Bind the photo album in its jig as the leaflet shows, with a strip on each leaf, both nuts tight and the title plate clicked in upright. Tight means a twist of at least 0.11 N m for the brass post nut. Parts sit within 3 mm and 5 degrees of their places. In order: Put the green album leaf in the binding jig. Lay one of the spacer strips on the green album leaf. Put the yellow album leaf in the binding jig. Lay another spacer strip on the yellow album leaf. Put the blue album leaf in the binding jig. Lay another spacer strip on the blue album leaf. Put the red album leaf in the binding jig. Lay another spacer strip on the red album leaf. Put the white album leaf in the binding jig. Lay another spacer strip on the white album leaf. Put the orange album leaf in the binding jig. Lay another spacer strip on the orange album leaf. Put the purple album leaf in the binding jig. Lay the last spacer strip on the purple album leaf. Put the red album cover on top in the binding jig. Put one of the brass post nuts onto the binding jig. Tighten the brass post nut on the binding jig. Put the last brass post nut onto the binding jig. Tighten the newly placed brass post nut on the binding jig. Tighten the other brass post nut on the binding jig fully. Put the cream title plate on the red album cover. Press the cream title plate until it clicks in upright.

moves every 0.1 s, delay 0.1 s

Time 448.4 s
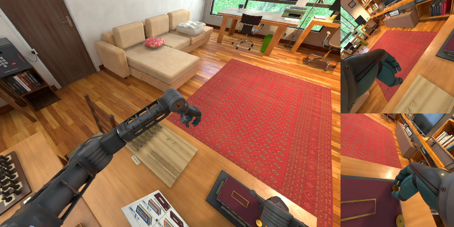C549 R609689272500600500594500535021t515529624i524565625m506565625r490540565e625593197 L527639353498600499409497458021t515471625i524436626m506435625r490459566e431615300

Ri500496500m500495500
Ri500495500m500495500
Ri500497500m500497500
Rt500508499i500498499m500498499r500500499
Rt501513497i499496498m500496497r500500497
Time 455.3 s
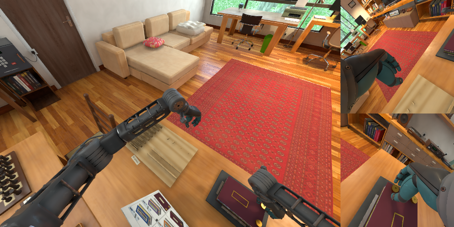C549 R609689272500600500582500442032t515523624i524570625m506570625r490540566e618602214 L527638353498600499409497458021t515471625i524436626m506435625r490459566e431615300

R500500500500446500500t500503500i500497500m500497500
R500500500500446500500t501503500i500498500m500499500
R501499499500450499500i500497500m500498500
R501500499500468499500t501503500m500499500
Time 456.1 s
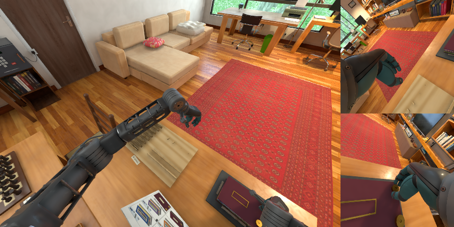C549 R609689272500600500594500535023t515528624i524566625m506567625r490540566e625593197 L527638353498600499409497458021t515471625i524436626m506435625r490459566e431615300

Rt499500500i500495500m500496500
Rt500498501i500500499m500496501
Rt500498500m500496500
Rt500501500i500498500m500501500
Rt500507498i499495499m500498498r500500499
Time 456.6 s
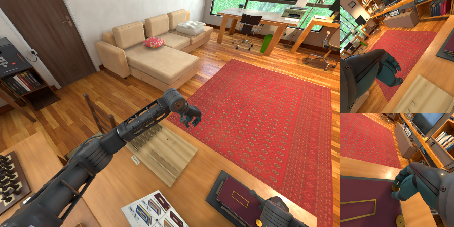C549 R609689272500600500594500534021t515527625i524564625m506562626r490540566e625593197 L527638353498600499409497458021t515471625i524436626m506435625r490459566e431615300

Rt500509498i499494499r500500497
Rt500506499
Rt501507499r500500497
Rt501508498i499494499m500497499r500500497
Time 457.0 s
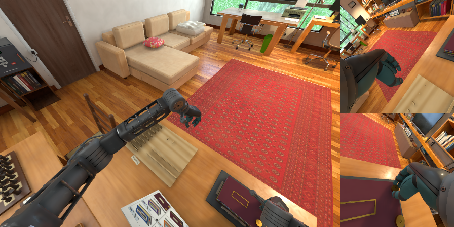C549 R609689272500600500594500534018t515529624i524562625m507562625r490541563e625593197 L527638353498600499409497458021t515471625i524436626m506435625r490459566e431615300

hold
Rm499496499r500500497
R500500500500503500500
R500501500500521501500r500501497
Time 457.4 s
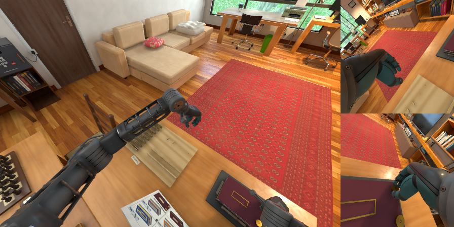C549 R609689272500600500594500534017t515530624i524562626m506562625r490541560e625593197 L527638353498600499409497458021t515471625i524436626m506435625r490459566e431615300

R500501500500542501500e491510530
R499501500500553500500t502509498i499494498m500498499r500501498
R499501500500554500500t503511497i499493498m500497499r500501499
R499501500500554500500t503512497
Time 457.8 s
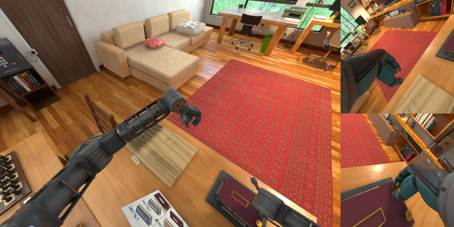C549 R609689272500600501599501486017t514530624i523562626m506561625r490542557e622597206 L527638353498600499409497458021t515471625i524436626m506435625r490459566e431615300

R499501500500555500500t503513496i499492497m500496498r499501499
R499501500500555500500
R500501500500555501500
R500501499500554501500m500496499
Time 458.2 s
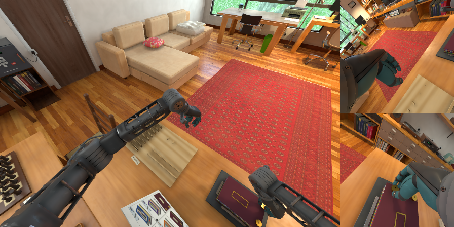C549 R609689272500600501560501420016t514531624i524562625m506561624r489543556e617604215 L527639353498600499409497458021t515471625i524436626m506435625r490459566e431615300

R500501499500554501500
R500501499500554500500
R500501499500554500500e501504495
R500501499500554501500
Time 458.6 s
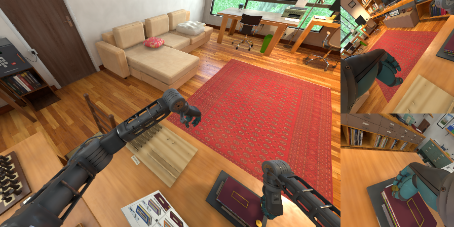C549 R609689272500600501486501401016t514530624i524562625m506560624r489543556e614608217 L527638353498600499409497458021t515471625i524436626m506435625r490459566e431615300

R500502499500554501500
R500502498500554500500
R500502498500554500500
R500502498500554500500
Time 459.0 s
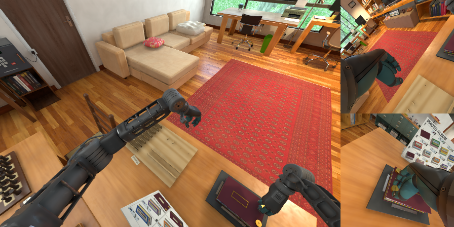C549 R609689273500600500420500440016t514530624i524561625m506560624r489543556e617609210 L527638353498600499409498458021t515471625i524436626m506435625r490459566e431615300

R500502498501554501500
R500502498501554500500
R500502498501554500500
R500502498501554500500
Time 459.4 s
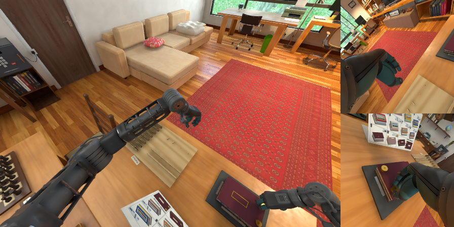C549 R609689273500600500401500514016t514530624i524561625m506561624r489543556e621607193 L527638353498600499409498458021t515471625i524436626m506435625r490459566e431615300

R500502497501552500500
R500502497501544500500t505512497m500497499
R500502497501534500500
R500502498501529500500
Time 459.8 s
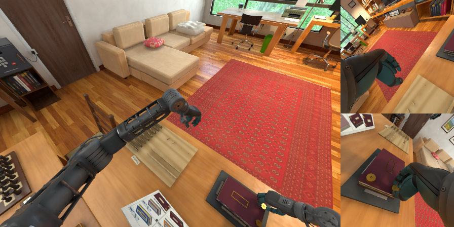C549 R609689273500600500436500577016t514531623i524562625m506561625r489543556e624600178 L527638353498600499409498458021t515471625i524436626m506435625r490459566e431615300

R499502498501524500500t503511497i498490497
R498501498501514500500
hold
R498502498500500499500
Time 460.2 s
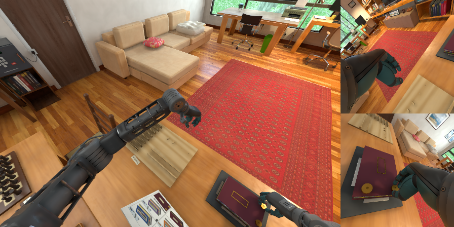C549 R610689273499600500465499594015t515531623i524562625m506561625r489543556e625596174 L527638353498600499409497458021t515471625i524436626m506435625r490459566e431615300

hold
hold
R499502498500498499500t502507498i499494498m500498499
R498503498500495499500t500502500i500498500m500499500
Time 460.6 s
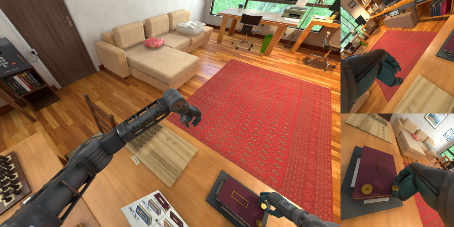C549 R610689273499600500466499594015t515531623i524562625m506561625r489543556e625596173 L527638353498600499409497458021t515471625i524436626m506435625r490459566e431615300

R499503498499485499500t500498500i500501500m500502500
R499503498499475499500t500497500i500503500m500504500
R498502499500470500500t500494500i500507499m500507500r500500501
R499501499500465500500t500494500i499507499m500508500r500499505
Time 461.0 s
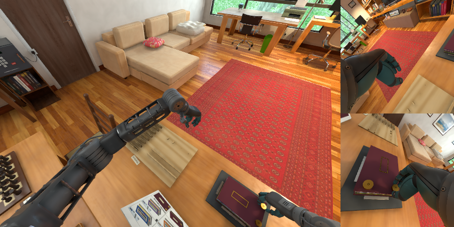C549 R610690272500600500450500586020t515529624i524565626m506563625r489543556e625598175 L527638353498600499409497458021t515471625i524436626m506435625r490459566e431615300

R499500500500455500500i499505500m501507501r501497506
R499499502500448500500i500501500m500503500r501498507e495517538
R499499502500446500500m501500500r501499505
R500499501500445499500t500500501m500499500r500500504
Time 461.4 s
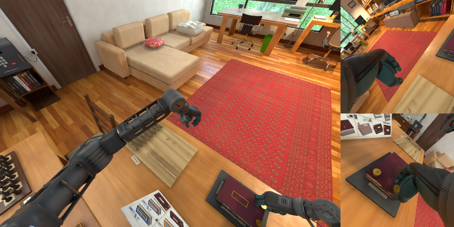C549 R609690272499600500409499542033t515524624i523571625m506572625r490540562e623604186 L527638353498600499409497458021t515471625i524436626m506435625r490459566e431615300

R499500500499445499500
R499499500499445499500
R500500500499445499500
R501500500500445498500
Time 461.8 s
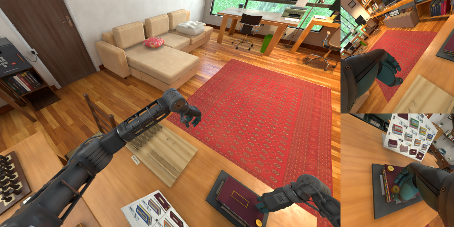C549 R609689272499600501406499465032t515523625i524570625m506571625r490540566e619609204 L527638353498600499409497458021t515471625i524436626m506435625r490459566e431615300

R501500501500446498500
R501499501499446498500
R501499501499445498500
R501500500500445498500
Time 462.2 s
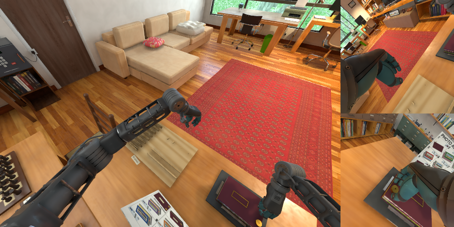C549 R609689272499600501458500409032t515523625i524570625m506571625r490540566e614608216 L527638353498600499409497458021t515471625i524436626m506435625r490459566e431615300

R501500500500445499500
R501500500500445499500
R500500501500446499500
R500500500500446499500
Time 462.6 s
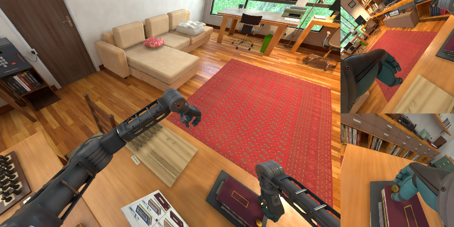C549 R609689272499600500535501407032t515523625i524570625m506571625r490540566e615605217 L527638353498600499409497458021t515471625i524436626m506435625r490459566e431615300

R501500500500446499500
R501500500500446500500
R500499500500446500500
R500500500500446500500t501503499m500499499e513483472
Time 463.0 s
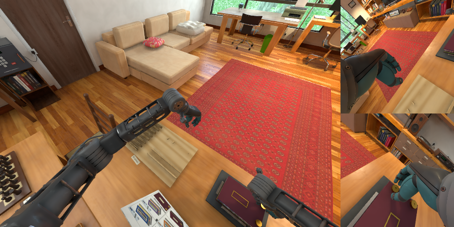C549 R609689272500600500591500459032t515523625i524570625m506571625r490540566e620600210 L527638353498600499409497458021t515471625i524436626m506435625r490459566e431615300

R500500500500446500500t501508499i499498500m500497499r500500499
R500500499500458500500t500502500i499500500m500499500r500500501
R500500499500479500500t500505499i499498500m500498500r500500499
Rt501510497i500495499m500495499r500500497
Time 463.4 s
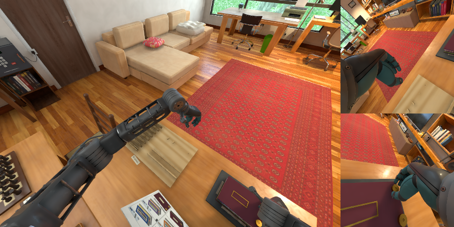C549 R609689272500600500595500530026t515528624i523569625m506569624r490540565e625593198 L527638353498600499409498458021t515471625i524436626m506435625r490459566e431615300

Rt501512497i500493499m500494499r500500497
Rt501508498i500496499m500496499r500500497
Rt501508498i500497499m500497499r500500497
hold
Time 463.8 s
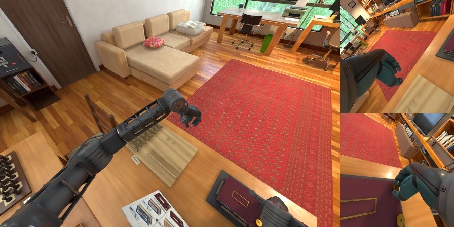C549 R609689272499600500594501535018t515532623i523566625m506565624r490540563e625593197 L527638353498600499409497458021t515471625i524436626m506435625r490459566e431615300

Rt501510497i499496499m500496499r500500497
Rr500501497
hold
Rt502511497r500501498
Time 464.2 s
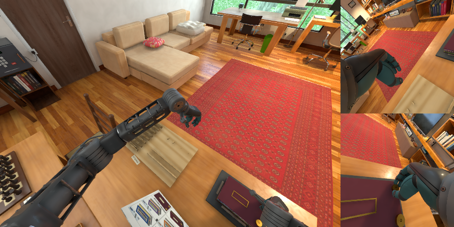C549 R609689272499600500594501535017t515532623i523565624m506564624r490541559e625593197 L527638353498600499409497458021t515471625i524436626m506435625r490459566e431615300

R501500500500512500500r500501498
R501500501501533500500
R501500501500549500500i500496499r500501499
R501500501500554500500r500501499e487513535
